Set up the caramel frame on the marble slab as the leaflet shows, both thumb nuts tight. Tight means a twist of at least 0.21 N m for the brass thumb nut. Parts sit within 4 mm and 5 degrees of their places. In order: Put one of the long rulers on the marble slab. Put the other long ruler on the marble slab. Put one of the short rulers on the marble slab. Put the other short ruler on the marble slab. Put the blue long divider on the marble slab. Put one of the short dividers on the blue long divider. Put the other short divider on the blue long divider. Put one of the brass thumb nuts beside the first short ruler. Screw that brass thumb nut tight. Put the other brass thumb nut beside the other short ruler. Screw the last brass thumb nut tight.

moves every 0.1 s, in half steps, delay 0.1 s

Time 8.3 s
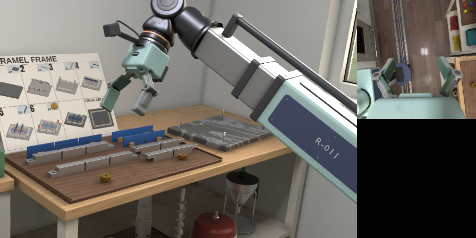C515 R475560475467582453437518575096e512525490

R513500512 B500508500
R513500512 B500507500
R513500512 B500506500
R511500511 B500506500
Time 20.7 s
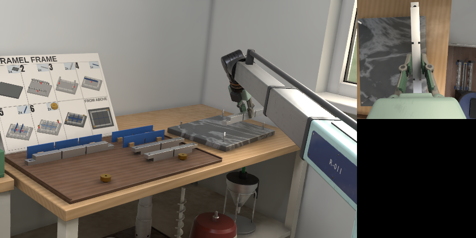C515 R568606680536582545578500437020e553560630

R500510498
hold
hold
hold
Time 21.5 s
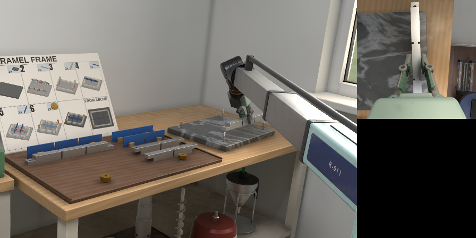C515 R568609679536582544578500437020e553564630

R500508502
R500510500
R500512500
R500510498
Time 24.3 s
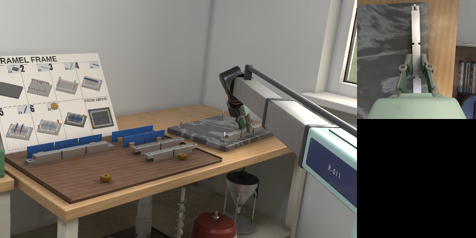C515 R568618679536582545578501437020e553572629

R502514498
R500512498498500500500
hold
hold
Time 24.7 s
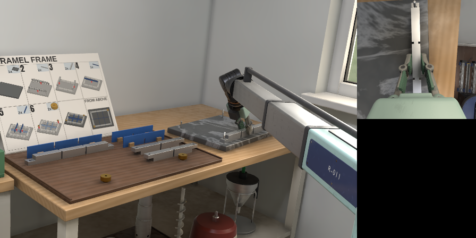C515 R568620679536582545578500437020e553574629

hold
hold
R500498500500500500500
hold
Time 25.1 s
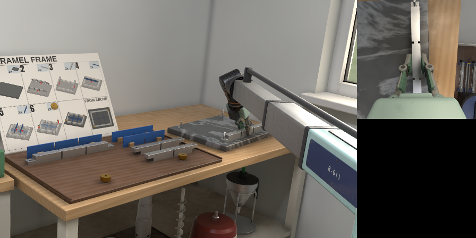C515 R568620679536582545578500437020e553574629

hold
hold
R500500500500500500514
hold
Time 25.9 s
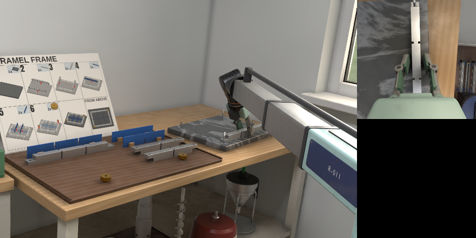C515 R568620679536582545578500437034e553574629

R500464500
R495430495500500500504
R470408480
R440416463500502500500
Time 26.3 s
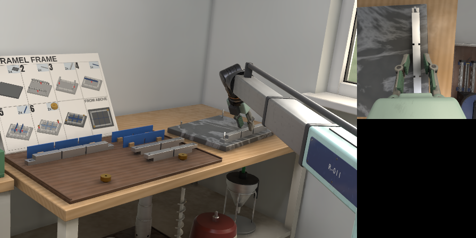C515 R567611678536582545578501437037e552566628

R404440444
R380462429500504498500
R366478422
R361484419
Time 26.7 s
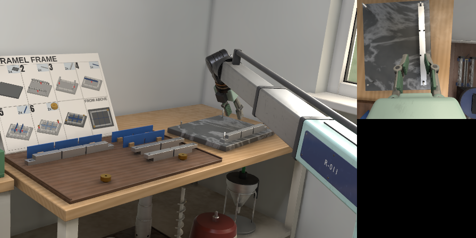C515 R552603669537582545577500436038e541560622

R361486417500502498500
R361486417500504500500
R361488417
R361488419500504500500
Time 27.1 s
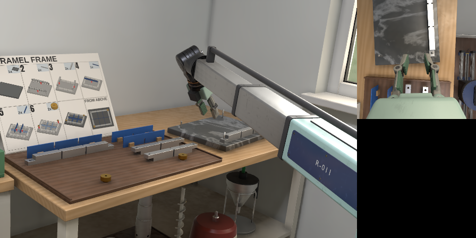C515 R526601654538581544576500435038e515557606

R359492419
R359494417500504498500
R361498417
R361500417500504500500
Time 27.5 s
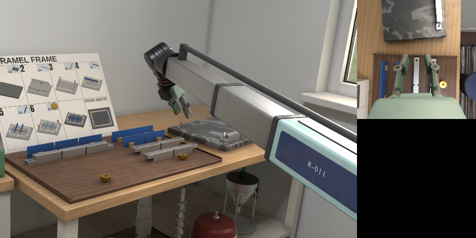C515 R503599640539581544575500433038e493556594

R361502417
R361504417500504500500
R361508419
R361510419
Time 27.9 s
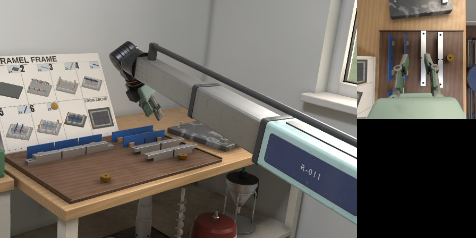C515 R479600626540581543573500432038e472557582

R361512419500502500500
R361512417500504498500
R361514417
R361516417
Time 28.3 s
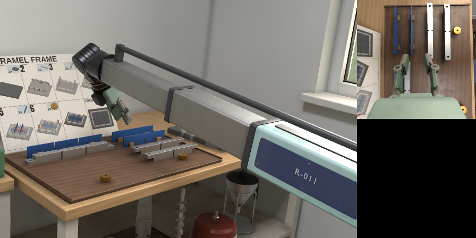C515 R459602614542580543572500431038e456558573

R361518417502502500500
R366524422502504500500
R391540437
R421552454
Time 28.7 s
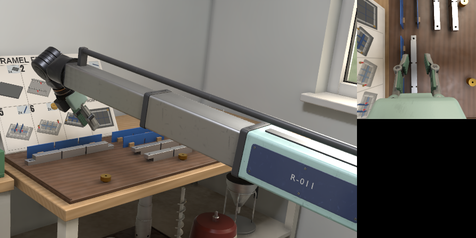C515 R434606599543580543571500429038e430563559

R457544475
R481526488
hold
hold
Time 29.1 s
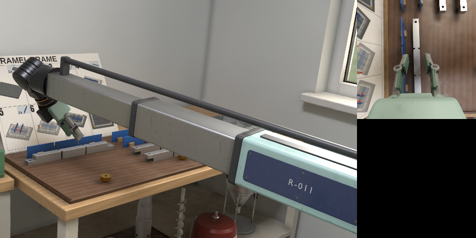C515 R429611596543580543571500429038e425568556

hold
hold
hold
hold
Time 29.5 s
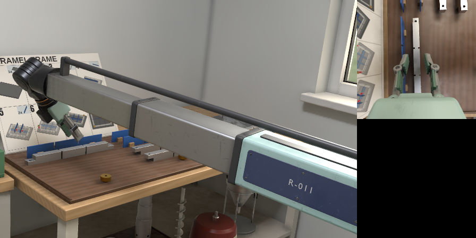C515 R429612596543580543571500429038e425568556

R500518500
R500536500
R498550500
R498550500
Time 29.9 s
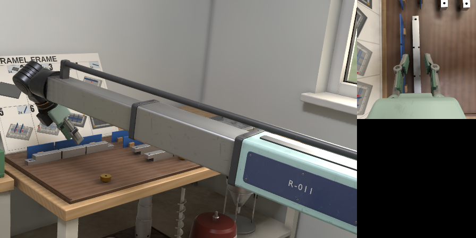C515 R429616596543580543571500429038e425572556

R500546500
R500538500
R500524500
hold
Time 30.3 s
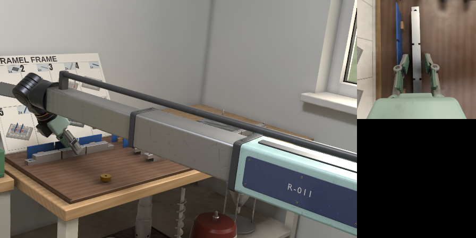C515 R429622596543580543571500429038e424577556

R500504500
R500502500500500500462
hold
hold
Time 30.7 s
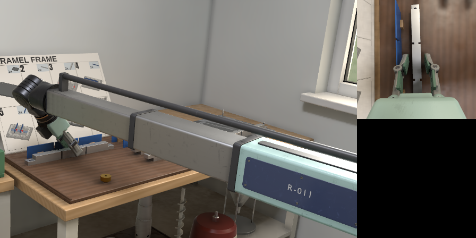C515 R429623596543580543571500429037e424578556

hold
hold
hold
hold
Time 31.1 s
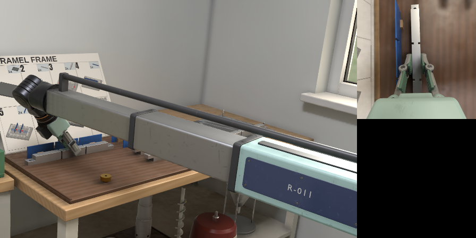C515 R429623595543580543571500429020e425578556

hold
R500458500
R500414500
R500376500
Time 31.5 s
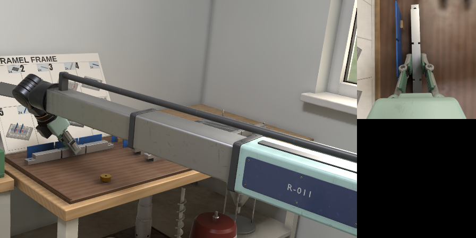C515 R429621596543580543571500429020e425577556

R500370498
R500408500
R500448500
R500482500500500500500
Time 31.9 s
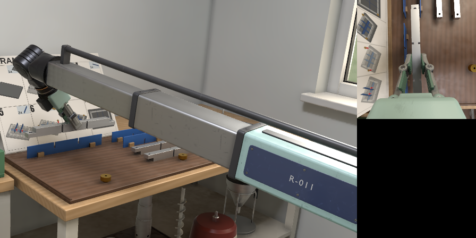C515 R429602595543580542571500429020e424560556

hold
R500498500
hold
B500498500
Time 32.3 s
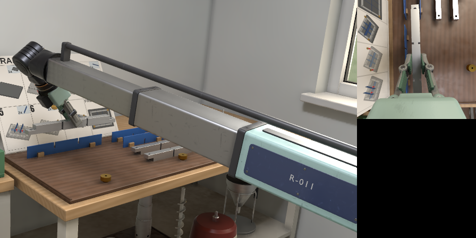C515 R429601596543580542571500429020e424558557

B500490500
B500479500
B500468500
B500458500
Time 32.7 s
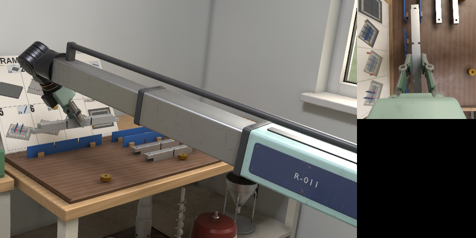C515 R434601601543580543571500429020e430558562

B500450501
B500443501
B500437500
B500433500
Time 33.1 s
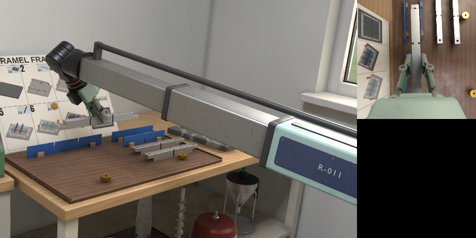C515 R450601617543580543571500429020e446558578

B500431501
B500431501
B500433500
B500437500
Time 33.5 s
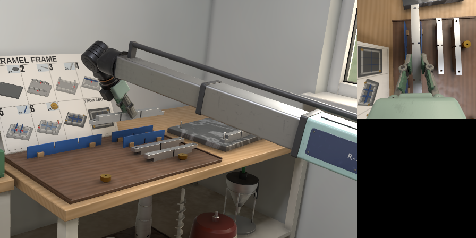C515 R471601638542580543571500429020e467558598

B500442501
B500448501
B500456500
B500466500
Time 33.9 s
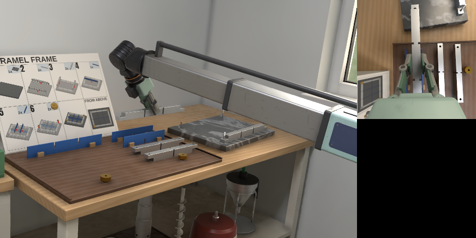C515 R485601652542580543571500430020e479558611

B500477500
B500488500
hold
hold
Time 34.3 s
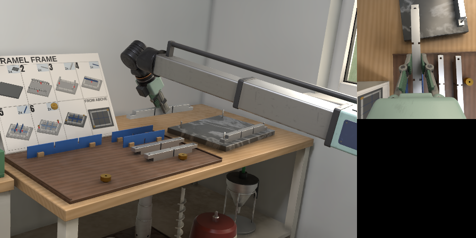C515 R491601658542580543571500430020e487558619

hold
hold
hold
R528496536500498500500
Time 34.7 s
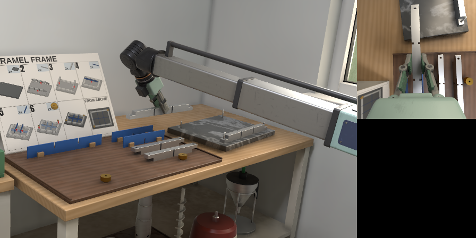C515 R491601658542580543571500430020e487558618

R558492573500496500500
R584490607500494500500
R591492616500494500500
R589494615500494500500
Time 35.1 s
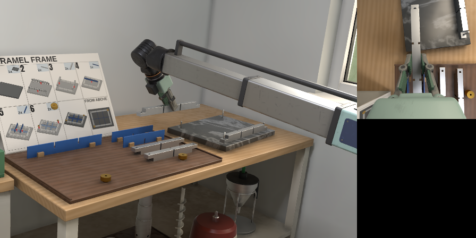C515 R502600672541580544573500431020e497557631

R589498615502494500500
R589504615502494500500
R589510613502492498500
R589516613
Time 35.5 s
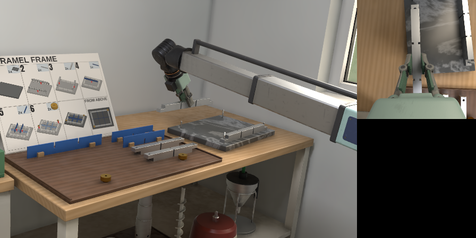C515 R516601691539580545575500434020e511558647

R587522611500494498500
R572534591500494500500
R552544567
R530534536
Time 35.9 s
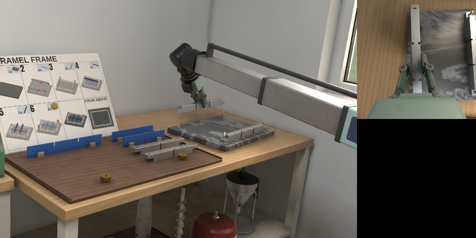C515 R528605706539580546577500437020e521561659

R512518516
R505504505
hold
hold
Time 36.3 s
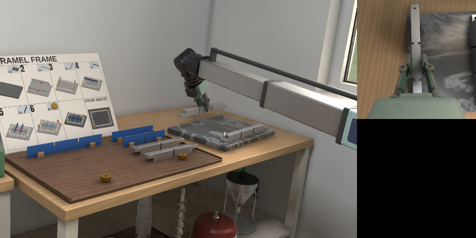C515 R531609710538580547578500437020e524565663

hold
hold
hold
hold
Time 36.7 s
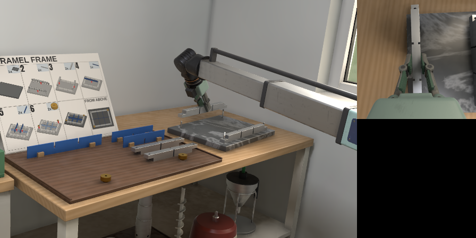C515 R531609710538580547578500437020e525565663

hold
hold
R498496498
hold
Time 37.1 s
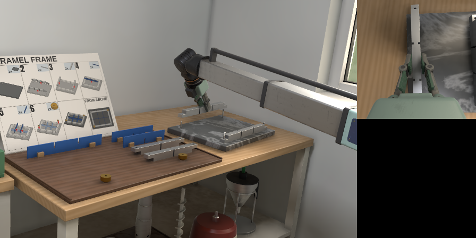C515 R531609710538580547578500437020e525565663

hold
R500500498
R500502496
R500504496
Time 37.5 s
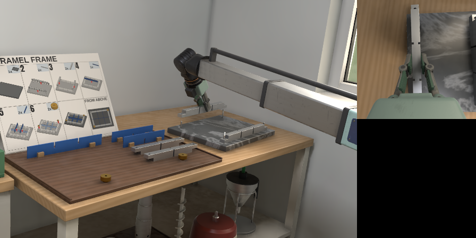C515 R531609709538580547578500437020e524565663

R500504496
R500506498
R500508498
R500510500
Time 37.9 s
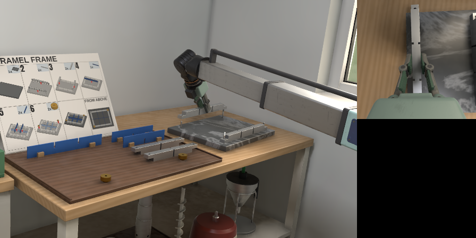C515 R531611709538580547578500437020e524567663

R500512500
R500512500
R500512498
R500510498
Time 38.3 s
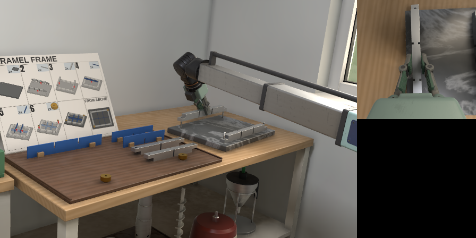C515 R531613709538580547578500437020e524568663

R500512500
R498514500
R498514500
R498514500
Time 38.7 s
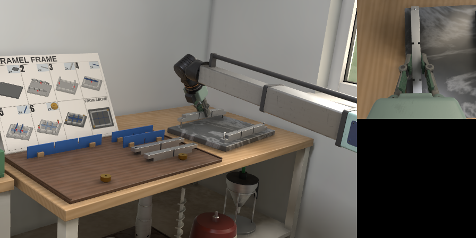C515 R531615709538580547578500437020e525571663

R498512498
R498512500
R498514500
R498514500
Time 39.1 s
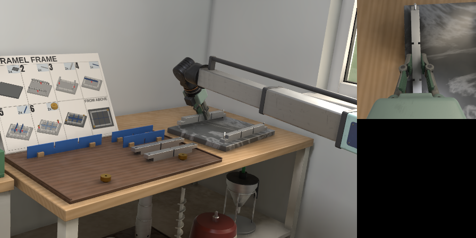C515 R531618709538580547578500437020e524573663

R498514500
R498510500
hold
hold
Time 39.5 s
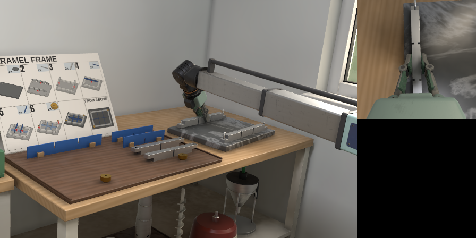C515 R531620709539579547577500437020e524575663

R498500500
R498500500
hold
R498502500500500502514
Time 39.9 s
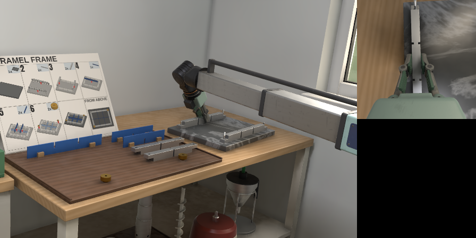C515 R531620709539579547577500437020e524575663

hold
hold
hold
hold
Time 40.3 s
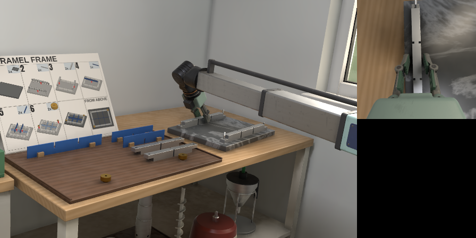C515 R530620709538579547577500437034e524575663

hold
hold
R500462500
R498426496502502504493
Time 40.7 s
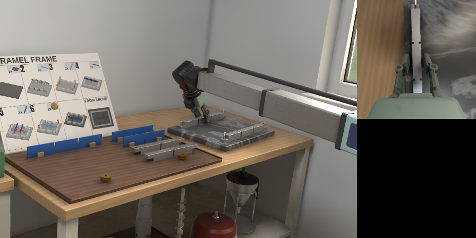C515 R530620709538580547577500437034e524575663

R491408473509518525500
R484418448518534551500
R477444425525552574500
R472468412526562588500
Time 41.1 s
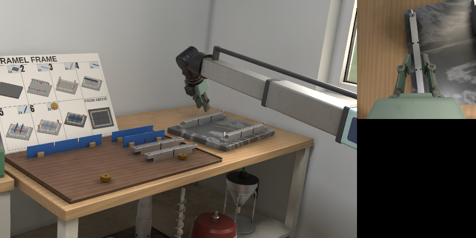C515 R528605703527583549564522427027e528560655

R469482408521566595500
R467490405516568599500
R467490403508570600500
R468490401500572599500
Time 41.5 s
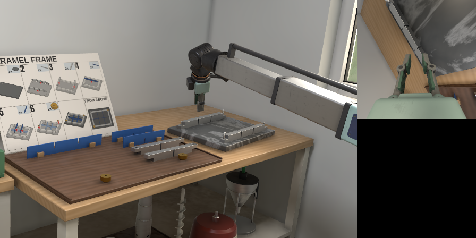C515 R523603687500585553511552416027e539557638

R468492401489574595500
R468494399477576592500
R468496397463576586500
R468498395454578581500
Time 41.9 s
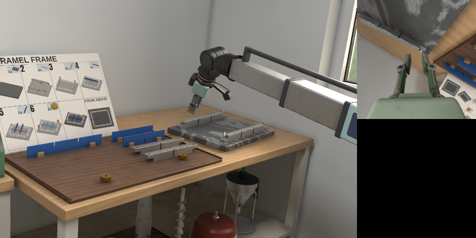C515 R518602670476584550450533420027e547557623

R468500395443578572500
R468502395432580562500
R468504395423580551500
R468506395417578540500
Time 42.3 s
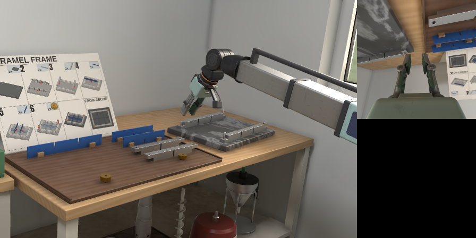C515 R513602655464586536418489444027e550557617

R470508396410578527500
R472508398407576517500
R474508400405576507500
R473510402403574498500
